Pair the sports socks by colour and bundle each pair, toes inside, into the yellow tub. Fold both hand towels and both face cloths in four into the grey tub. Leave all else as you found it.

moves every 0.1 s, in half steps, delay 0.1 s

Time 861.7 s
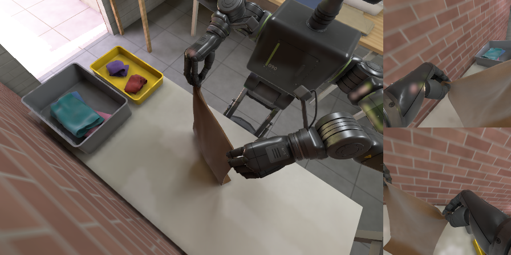C565 R513614340501587451414475455000t509547621i518551624m503557626r488546620l472551609e489586440 L535614283466592517588525540000t514451620i518441626m503448623r488451622l473448609e648599273

R459536487497500500500 L460536486
R458536485496500498500 L458538485
R458538485 L459538484
R458540485497500500500 L458538485e464512506
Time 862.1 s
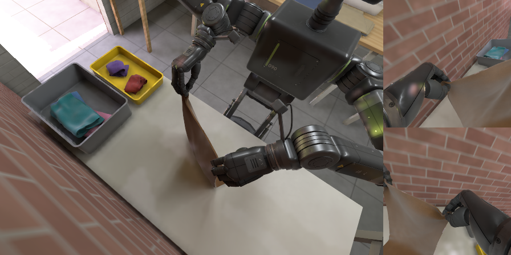C565 R504622336502586450414475455000t509547621i518551624m503557626r488546620l472551609e488592442 L526622280466592517588525540000t514451620i518441626m503448623r488451622l473448609e640603273

R460540486496500501500 L459540484498498501500
R460542486 L460542486
R460542486 L462542484
R460542486497500500500 L460544486500500503500
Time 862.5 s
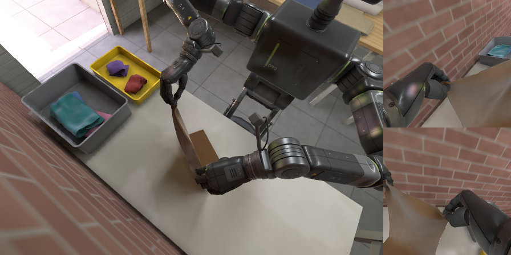C565 R495631333502585448415474455000t509547621i518551624m503557626r488546620l472551609e486598443 L517631276466592517588525541000t514451620i518441626m503448623r488451622l473448609e633606274

R460544486496500501500e497516500 L459544484
R459546487496500501500e498514497 L460546486
R459546487e496514495 L460546486497500502500
R460548486497500500500e495514491 L460548486
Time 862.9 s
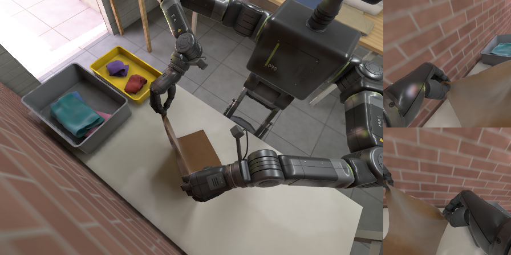C565 R485641329502584446415473455000t509547621i518551624m503557626r488546620l472551609e486602443 L508641273465592517588526541000t514451620i518441626m503448623r488451622l473448609e624612276

R459548484496500501500 L459550484
R459550484496500501500 L459548484500500503500
R460552486496500501500 L460550486
R460552486 L462554484498498504500
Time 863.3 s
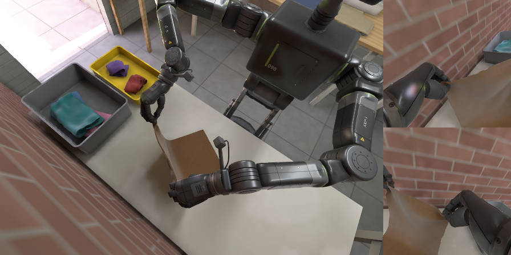C565 R476651326502583445415472455000t509547621i518551624m503557626r488546620l472551609e485605441 L499651269464592516588527540000t514451620i518441626m503448623r488451622l473448609e615618280

R460552486496500501500 L462554484
R460554486 L459554484498500504500
R464552487496500501500 L462550487
R477532493 L478534492
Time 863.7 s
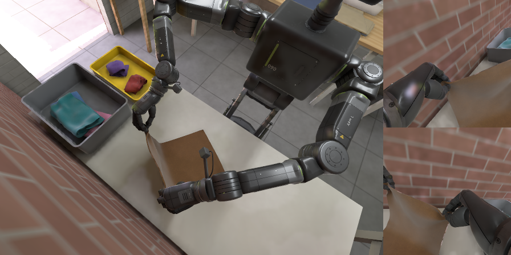C565 R467663322502582443415471455000t509547621i518551624m503557626r488546620l472551609e483610437 L490663265463591515587529540000t514451620i518441626m503448623r488451622l473448609e605626288

hold
L504496499
hold
hold
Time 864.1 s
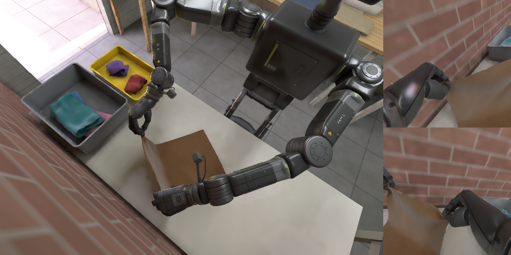C565 R464668321502581442416470455000t509547621i518551624m503557626r488546620l472551609e483612435 L486668264462591515587530540000t514451620i518441626m503448623r488451622l473448609e600628292

hold
hold
hold
hold
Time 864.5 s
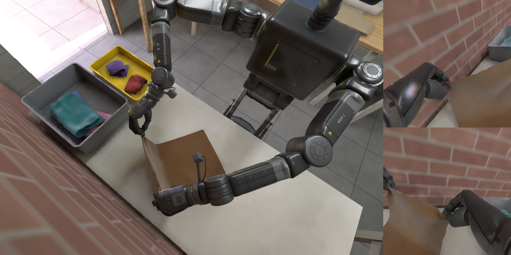C565 R464668321502581442416470456000t509547621i518551624m503557626r488546620l472551609e483612435 L486668264462591515587530540000t514451620i518441626m503448623r488451622l473448609e600628292

hold
R503498500
R503498500
hold
hold
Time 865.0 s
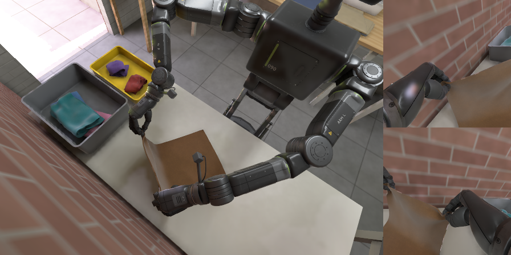C565 R464668321502581442416470455000t509547621i518551624m503557626r488546620l472551609e483612435 L486668264462591515587530540000t514451620i518441626m503448623r488451622l473448609e600628292

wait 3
R529498505e498494501 L531498504
R554500510 L557500508e570496444
R567500510 L573502508
R566502512 L571504512
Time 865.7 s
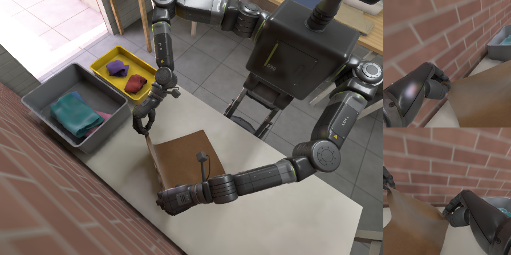C565 R469668322502581442416470456000t509547621i518551624m503557626r488546620l472551609e483611435 L491668265462591515587530540000t514451620i518441626m503448623r488451622l473448609e607628287

R561508513498500501500 L564506513500500503500
R557510514 L560510514
R554510513498500501500 L555510515
R554510513 L555512515
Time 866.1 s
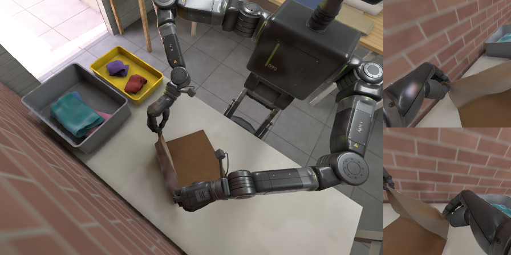C565 R482670325501581441416469456000t509547621i518551624m503557626r488546620l472551609e483613436 L504670267461591514586531540000t514451620i518441626m503448623r488451622l473448609e622628278

R552514514500500503500 L554514516500502503500
R550518514 L551518516e551510487
R548526515498500504500 L548524515498500504500
R545530515498500504500e498516478 L545528515498500504500
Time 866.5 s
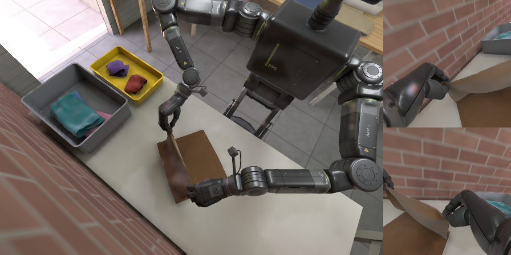C565 R492673328500581441416468456000t509547621i518551624m503557626r488546620l472551609e483616435 L515673271459590514586533540000t514451620i518441626m503448623r488451622l473448609e634631275

R544536516499500506500 L544534516498500504500
R542536515499500506500 L541538516499500506500
R542540515499500506500 L541540516498500507500
R541540516498502507500 L542540515498500507500
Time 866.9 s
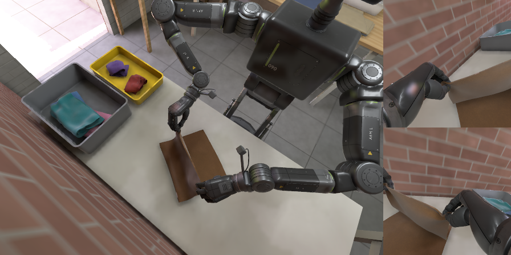C565 R500680331497580440417464456000t509547621i518551624m503557626r488546620l472551609e483621431 L523680274457589512585536540000t514451620i518441626m503448623r488451622l473448609e643638275

R541540516498502507500 L541540516498500507500
R542540515499500506500 L541542516497500505500
R542540515501500507500 L542542515497502505500
R544542516499502508500e511556476 L544542516498502507500
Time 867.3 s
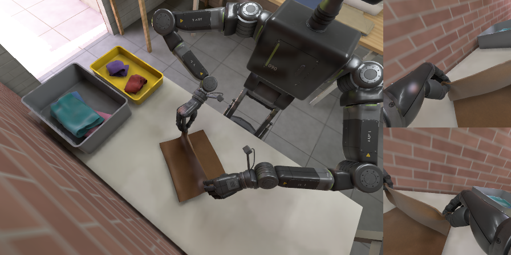C565 R508689335493579439419460457000t509547621i518551624m503557626r488546620l472551609e483629426 L531689277453587510583540539000t514451620i518441626m503448623r488451622l473448609e652648279

R547546517499502508500 L547546517498500507500
R547548517499502508500 L546546519496500508500
R547546517499502508500 L545548518496500508500
R542544515499502508500 L541546516498500507500
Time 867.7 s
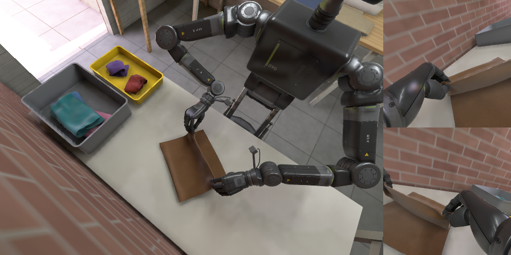C565 R517699338487578439421455459000t509547621i518551624m503557626r488546620l472551609e486641420 L540699281449585508581545537000t514451620i518441626m503448623r488451622l473448609e662657284

R536540513501502507500e525556493 L536540513498500507500
R529536510499500506500 L529534510
R522528511499500506500t510526486 L522530508498500504500
R516524508e517530499 L515524506498500504500
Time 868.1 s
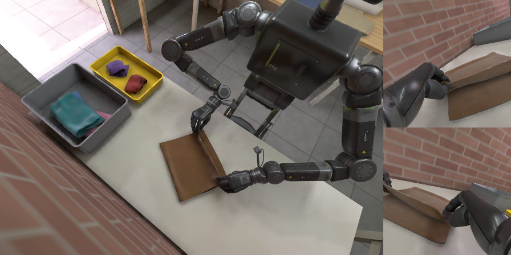C565 R525707341482577439423451460000t509547621i518551624m503557626r488546620l472551609e491652418 L547707284445583507579549536000t514451620i518441626m503448623r488451622l473448609e670665291

R514522504501502504500e517530505 L512522506498500504500
R512518503e517528505 L512518506
R508514504500502503500 L510514503500500503500
R505512503 L507512502500500503500
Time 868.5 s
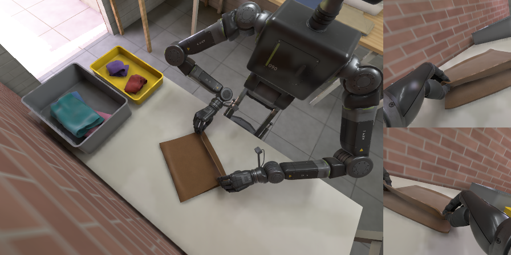C565 R527712342480577439424448460000t509547621i518551624m503557626r488546620l472551609e495658418 L550712285443582506578552536000t514451620i518441626m503448623r488451622l473448609e672669296

R504506502501500502500
hold
hold
L500500500
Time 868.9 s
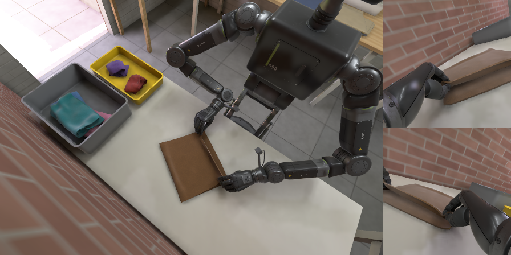C565 R528714343479577440425448460000t509547621i518551624m503557626r488546620l472551609e496660418 L551714285442581506577552536000t514451620i518441626m503448623r488451622l473448609e673670297

L503500500
R508498504 L510498500
R515498506 L516498500i501523491m502506498
R514500504t509518491i501490495m501491495r500503501l500502500 L514498502t504485493i502518493m502503499r500498500l499498500
R510500503t507503499i502499499m501496498r500508502l500505500 L510498503t501500500i499509497m501498501r500494500l499495500
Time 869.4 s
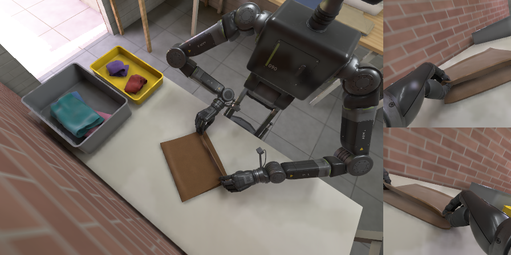C565 R530714343479577440425448460000t509547621i518551624m503557626r488546620l472551609e496660418 L553714285442581506577552536000t517452621i525441627m504448624r488451622l473448609e675670297

Rt506488503i502509501m501503499r500510501l500510500 Lt498514503i495500498m500493501r500493500l500492500
Rt506486503i502510502m502503499r500509500l500507500 L503500500t499516503i497499498m500492501r500493499l500494500
Rt508485503i501511502r499512501l500506500 Lt499517504i498500499m500491502r500494500l500494500
Rt508489502i500509502m501499498r499511501l500503500 Lt500512502i498500499
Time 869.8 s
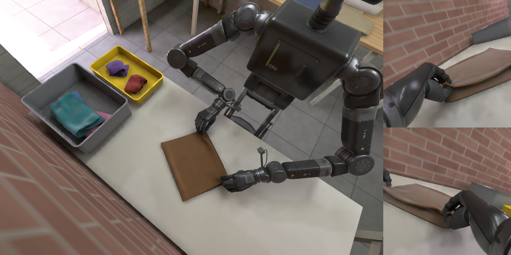C565 R531714343479577440425448460009t513536624i521557625m504563627r488556620l472560609e497661417 L554714286442581506577552536008t515464623i522439625m504442624r488443621l473440609e676670298

Rt502497500 Lt500504501m500495501
R501498502t499499500i500509501m500498497r500508501l500504500 Lt500501500i499500499m500493501r500496500l500496500
Ri500509501 L501498502m500493501
R502498503t498498500i500510501m501497497r500507501l500504500 L503498500t500501500i500499500m500492501r500496500l500496500
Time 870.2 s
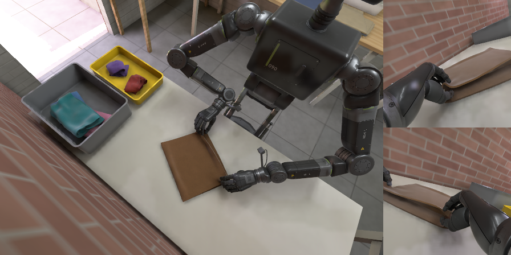C565 R531714344479577440425448460020t516530624i521563625m504567626r487566621l472564609e497661417 L554714286442581506577552536019t515470625i520435625m504437625r488438622l472436609e676670298

R506498508t499499500 L508498501i500500499m500493501r500497500
R512498511t499497500i500509501m501495497r500506500l500503500e507510512 L514496499t500502500i500500499m501493501r500497500l500497500
R515496516t500498500m500493496r500504500e511512520 L522494498t500502500i500501499m501494501
R516494520t500497500i499509500m500494496r501504500l500503500e510512523 L527494499t500503499i500501499m501494500r500497500l500497500
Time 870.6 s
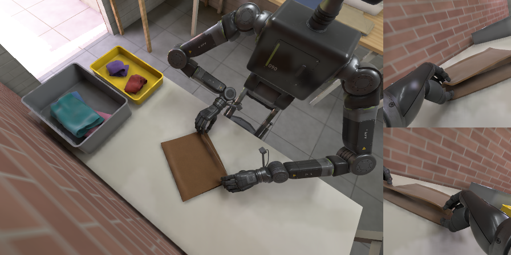C565 R533714345479577440425448460026t515528624i521567625m504572626r487571621l472568609e497662418 L556714286442581506577553536025t515472625i521431625m504432625r488434622l473432609e678669298

R515492522m500492496e510510523 L527494499t500503500m500494500
R512492518t500497500i499509500m500492496r500503501l500503500e507510522 L525492496t500503500i499502499m500494501r500497500l500497500
R508486514502500499500r500503501 L519484498i499500500m500498501
R503478510503500498500t500497500i499509501r500504501l500503500 L517480502t500502500i500497501m500502500r500497500l500497500
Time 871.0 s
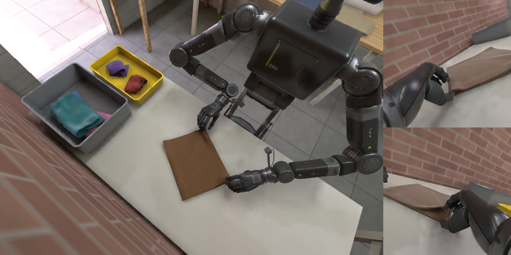C565 R535712349479577440425448460031t515525624i521570624m504573626r488572621l472571609e499664423 L561712285442581506577553536031t515475624i521432625m504426626r488431622l473429609e682667298

R496468508508500497500 L514470502m500503500r500498500
R492460509512500496500t500498500i500508501m501492496r500505501l500502500 L512462503t500503500i500497500m500501499r500498500l500498500
R487452510513500494500 L510452503
R485448507513498494500t500497500i501498500m500503501r500501500l500503500e475462507 L508450501t500503500i500498500m500499500r500498500l500498500
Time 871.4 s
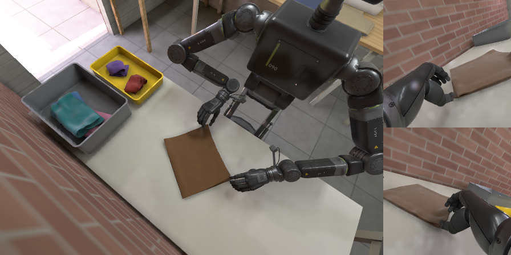C565 R535706351481581445423452457034t515523624i520579625m504566622r488576622l472574609e497662425 L564706286442581506577553536034t515477624i521429625m504428625r488428622l473426609e686663297

R477450487512492496500i500495500m499507503r500498500e470450504 L505454491503496498500m500499500r500498500l500498500
R471458467510484497500t500497500i500496500m499509503r500499500l500503500 L502464480506490495500t500503500i500497500m500497500r500497500l500497500
R468464457509480498500 L500468474509486495500
R468466454509478498500t500497500i500501500m500504501r500502500l500502500 L500472474513484494500r500498500l500498500
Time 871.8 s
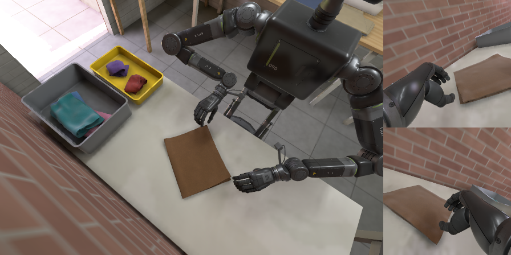C565 R530696348487586451426458447039t515520624i521575626m504573625r488575622l472577610e491652427 L566697283443582505576550541039t514480624i521426625m504426625r488425622l473424609e689658294

R470468452509478498500i500502500m500503500l500502500 L501472476515484493500t501502500i500498500m500498500r500498500l500498500e496482485
R473470453509480498500r500502500 L502474480515482493500t501503500i500498500m500498500r500497500l500497500e496482485
R475472453509478498500t500498500i500502500m500502500r500502500l500502500 L503478482517480492500i500497500m500497500e497488490
R477474455509478498500t500498500i500502500m500502500r500502500l501502500 L505480483519478492500t500502500r500498500l500498500e494494492
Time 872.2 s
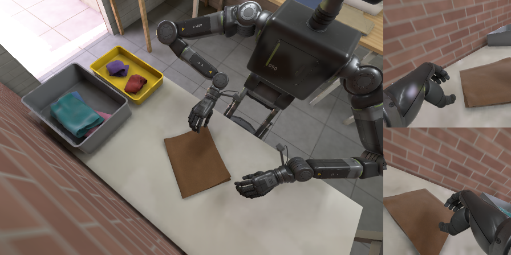C565 R525690338495589455435463434044t515517624i521577626m504577625r488577622l472579610e487641428 L566692279446584508572541555044t515483624i521424625m504423625r488423622l473421609e688655291

R478476453507478499500t500497500i500503500m500503500r500503500l501503500 L505480483521476491500t500503500i500497500m500497500r500498500l500498500
R481480454507478499500i500502500e488462489 L503482485521474491500r500498500l500498500
R482482455507478499500t501497500i500503500m500503500r500503500l500503500e490462485 L503484488521472491500t500503500i500497500m500497500r500497500l500497500
R482484455507478499500 L504488489523472490500
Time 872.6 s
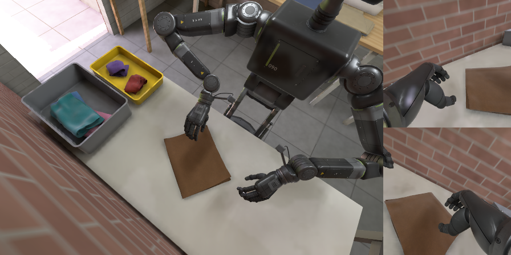C565 R521686328502592461446468422050t514515624i521579625m504580625r488580622l473582610e484632426 L567688275449585511563528573050t515486624i521420625m504420625r488420622l473418609e687654290

R485488456508476501500t500497500i500503500m500503500r500503500l500503500 L504490492523470490500t500503500i500497500m500497500r500497500l500497500
R488488456508476501500 L503490495520470489500
R489492455507476499500t500496500i500503500m500503500r500503500l500502500 L503492495518468488500t500503500i500497500m500497500r500497500l500497500
R489494457507476499500 L502494496518468488500
